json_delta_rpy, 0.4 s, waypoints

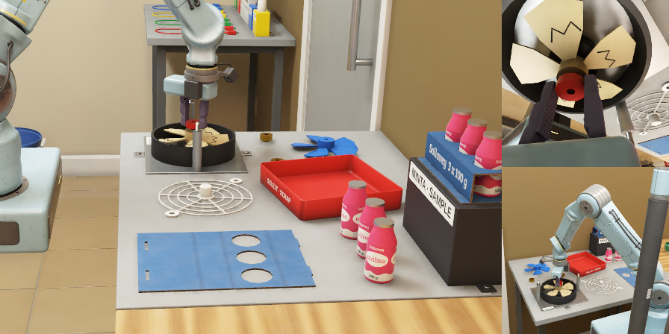R 461 245 73, -1 0 -100, 83 -56 -1, 30. Base. Camera 319 -1387 572, 14 93 -34, 99 -14 4

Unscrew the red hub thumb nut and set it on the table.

{"arm": {"position": {"x": 1.6, "y": 11.9, "z": 1.1}, "rotation": {"roll": 0.0, "pitch": -0.1, "yaw": 51.4}, "grip": 0.34}, "base": {"forward": 0.0, "left": -0.4, "turn_left": 0.0}}
